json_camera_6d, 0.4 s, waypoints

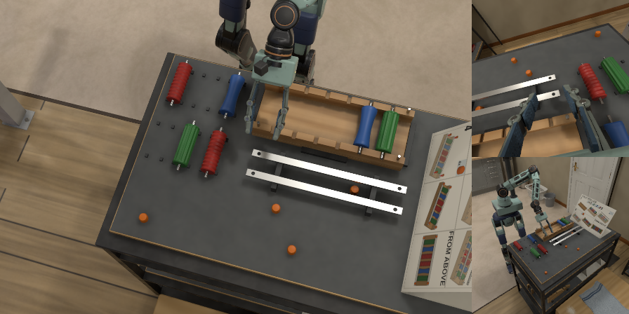R 67 -72 1481, -16 90 41, -96 -24 15, 55. Camera 1485, -6 -37 -93
{"arm": {"position": [0.067, -0.072, 1.481], "rotation": [-0.233, 0.369, -0.900, -0.959, -0.239, 0.150], "gripper": 0.055}}

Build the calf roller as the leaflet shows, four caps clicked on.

{"arm": {"position": [-0.044, -0.053, 1.490], "rotation": [-0.233, 0.367, -0.901, -0.959, -0.241, 0.150], "gripper": 0.059}}
